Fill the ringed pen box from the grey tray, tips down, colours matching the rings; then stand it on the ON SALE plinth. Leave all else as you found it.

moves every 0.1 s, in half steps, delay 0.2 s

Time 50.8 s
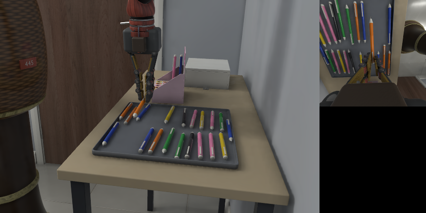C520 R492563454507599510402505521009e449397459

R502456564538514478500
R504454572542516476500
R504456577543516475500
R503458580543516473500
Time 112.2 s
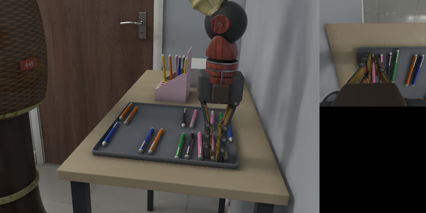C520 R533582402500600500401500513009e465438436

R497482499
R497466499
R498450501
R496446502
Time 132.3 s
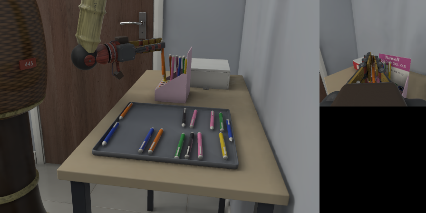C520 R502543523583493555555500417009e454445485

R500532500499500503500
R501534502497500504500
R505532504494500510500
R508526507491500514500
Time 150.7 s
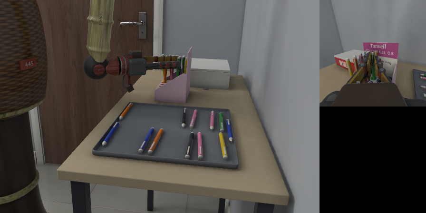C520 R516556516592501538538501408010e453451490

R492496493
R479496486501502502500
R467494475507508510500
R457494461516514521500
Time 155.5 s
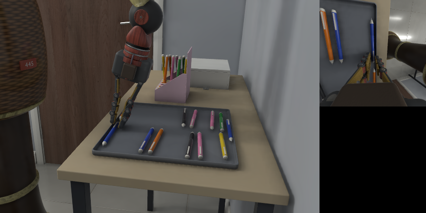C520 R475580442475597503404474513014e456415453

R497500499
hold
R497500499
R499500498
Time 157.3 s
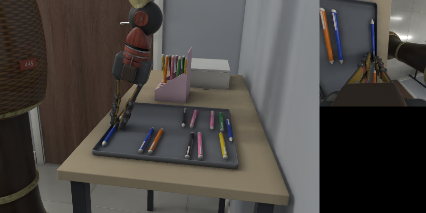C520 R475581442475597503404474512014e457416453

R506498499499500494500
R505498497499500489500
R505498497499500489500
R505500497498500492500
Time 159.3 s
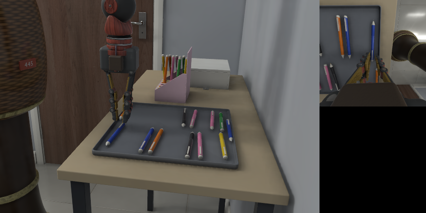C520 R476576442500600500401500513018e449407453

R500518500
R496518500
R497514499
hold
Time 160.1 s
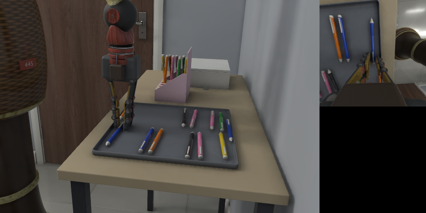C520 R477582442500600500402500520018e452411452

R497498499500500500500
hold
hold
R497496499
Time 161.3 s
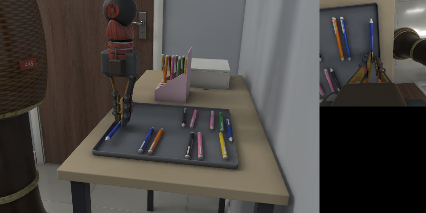C520 R477576442500600500402500520009e449405453

R497494499
hold
hold
hold
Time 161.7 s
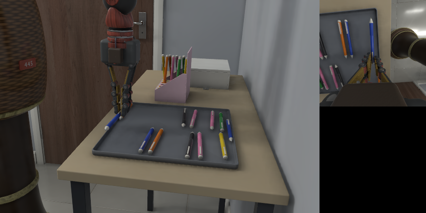C520 R477572442500600500402500520009e448403453

R501488511502500499500
R505476522504502498500
R509466536510504493500
R510462542517506489500
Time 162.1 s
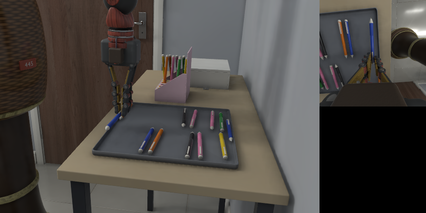C520 R477570443500600500402500521009e447401455

R510460545522510486500
R511462544527512482500
R515460551533514476500
R518456561538516474500
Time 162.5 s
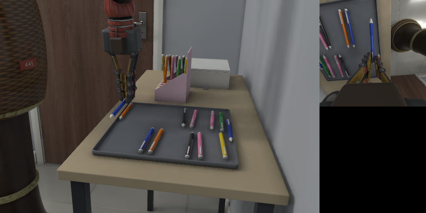C520 R480563452508599511404505526009e438396457

R520454569542516472500
R522454572543516471500
R524458573543518471500
R524460573543518471500
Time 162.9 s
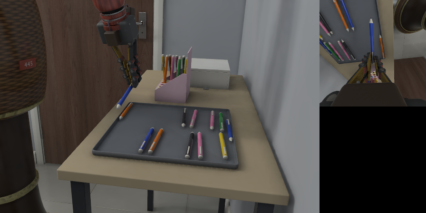C520 R484555466528590535409513539009e424398459

R524462573542520469500
R524464573542520469500
R524466573542518469500e514550502
R526470572544518468500e541554497
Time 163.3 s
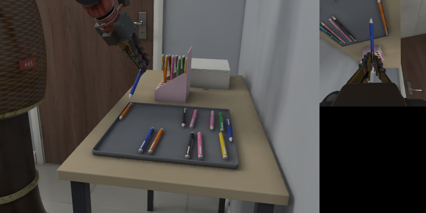C520 R489547482550568553419517556009e418404462

R527474569545520470500e558566499
R527478565545520470500
R525480561544520468500
R523484558544520468500e567602533
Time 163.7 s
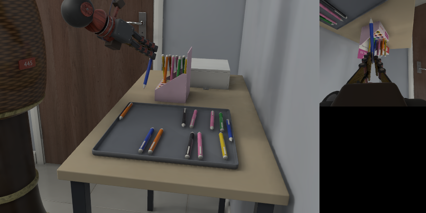C520 R496542497569538562430513570009e427416463

R524490555542520469500
R529498552540518473500
R526506541528512481500
R517514525
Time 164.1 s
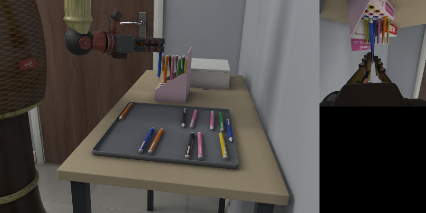C520 R502540510582503558442503582009e438436473

R507510510503502496500
R501504502
hold
hold
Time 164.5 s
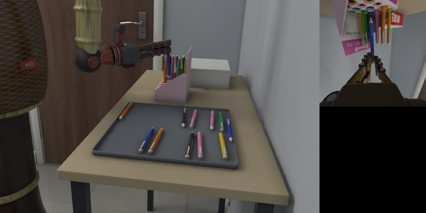C520 R506542515584493554446499584009e441444478

hold
hold
R499506503
R503518505497500499500
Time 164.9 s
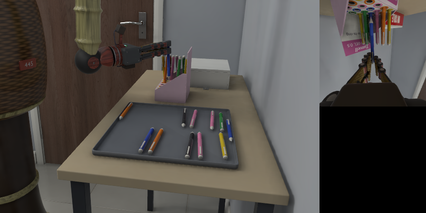C520 R507543515584493554446499584009e441444478

R503526505
R501526502
R500532500499500503500
R501534502497500504500
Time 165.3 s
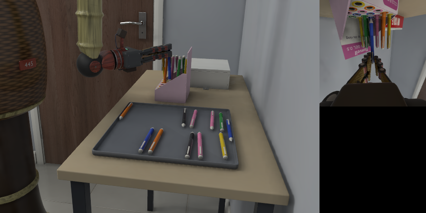C520 R507547516584493554446501584009e442449479

R506532503495502507500
R507526505491502514500
R505512504
hold
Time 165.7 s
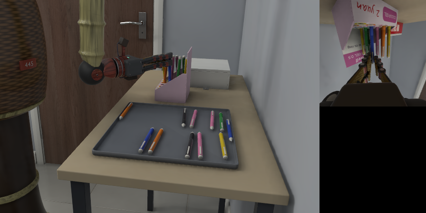C520 R509555517584497554446500584009e443452480

hold
hold
R497496499500500500510
R497496499500500500505
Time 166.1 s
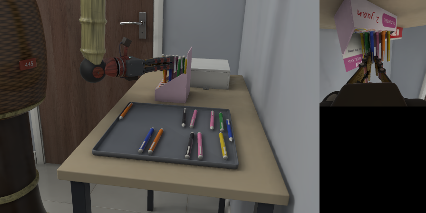C520 R509556517584502554446500584009e444451480

hold
hold
hold
hold
R496496497
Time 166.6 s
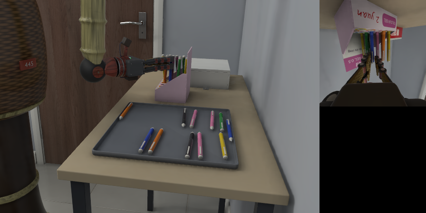C520 R509556517584502554446500584014e444451480

R486496489
R475496477496498502500
R470494459485492510500
R471494443472486519500
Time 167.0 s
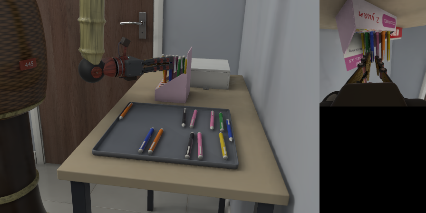C520 R507556515584503554446501584014e443450478

R482494439463480524500
R496498441458478528500
R515500443455476530500
R524502442453476531500
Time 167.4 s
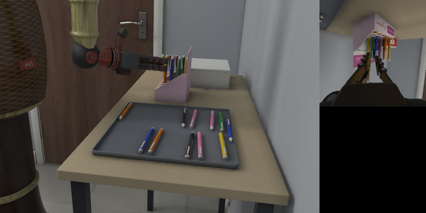C520 R503556503574529560435511575014e439432465

R534504440453476531500
R540504439454478533500
R547506438454478533500
R552510439453478531500
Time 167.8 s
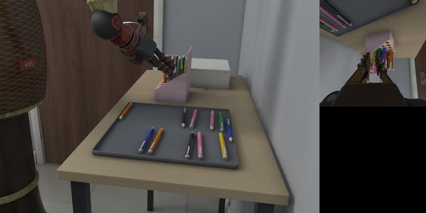C520 R510557491554563556420516558014e440415463

R556512442456480527500
R556512446457482527503
R551512451461482525500
R549512456462484522500
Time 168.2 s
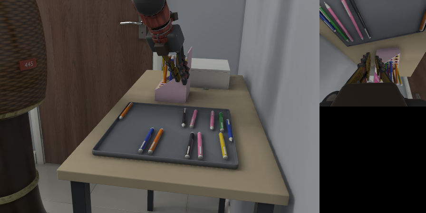C520 R522560479531587539409514540014e451408464

R547514460464484521500
R546514463465484520500
R550520461465484520500
R554524456465486520500
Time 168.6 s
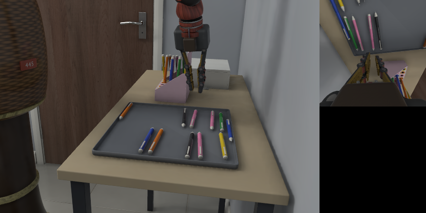C520 R533564471512597519404507525017e463411469

R545522461473490517500
R532516470484494508500
R516506483492498502500
R503500494
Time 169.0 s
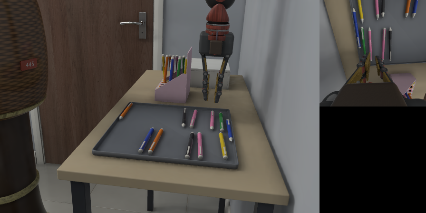C520 R543569463499600502401499517017e470423472

hold
hold
hold
hold
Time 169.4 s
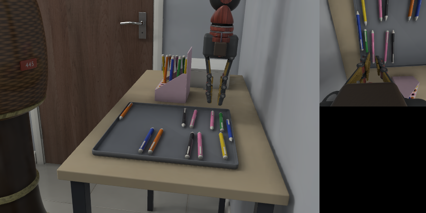C520 R543569462500600500401500517017e471424472

hold
hold
R497510511
R499524523
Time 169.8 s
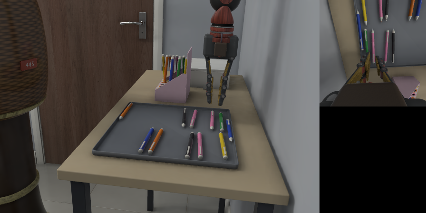C520 R543570462500600500401500517017e471424472

R497532529
R499530525501502497500
R497528515
R496522505
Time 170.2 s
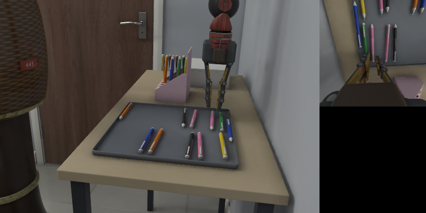C520 R544576468500600500402500518017e472429475

R496516500
R496514500
hold
hold
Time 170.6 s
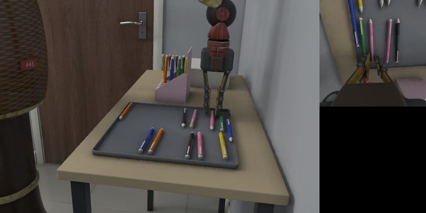C520 R543581469500600500402500518017e473433475

R499494498500500500483
hold
hold
hold
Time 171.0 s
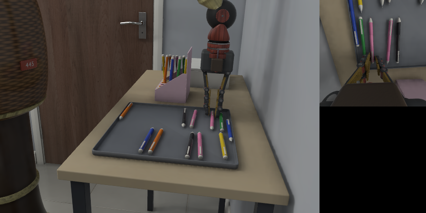C520 R544581469500600500402500518017e473433475

hold
hold
hold
hold
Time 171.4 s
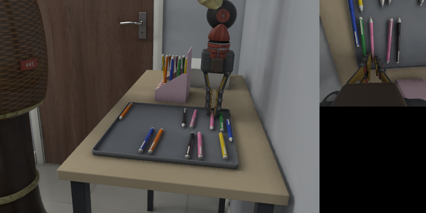C520 R544581469500600500402500518009e473433475

R496494500
R497482499
R497466499
R497448499
R496446500
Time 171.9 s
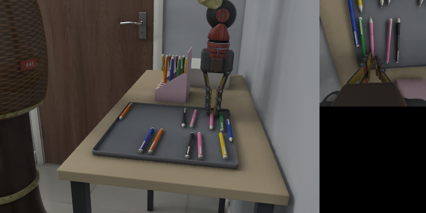C520 R544580469500600500402500518009e473430475

R497462499
hold
hold
hold
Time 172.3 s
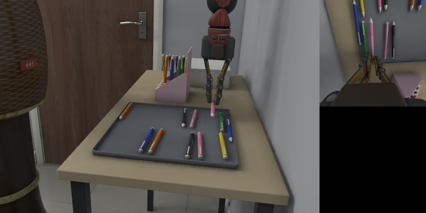C520 R543571469500600500402500518009e471425475

R489486506501500497500
R476474515504502495500
R461458529515506490500
R451450536526510484500
